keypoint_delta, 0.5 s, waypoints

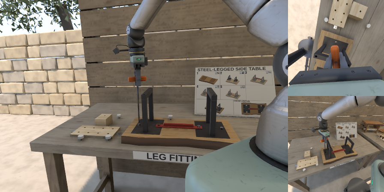R -32 120 800, -1 100 0, -18 0 98, 19. Camera 355, -1 22 98, 100 4 0

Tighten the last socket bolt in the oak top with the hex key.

R500502502507500526491500475
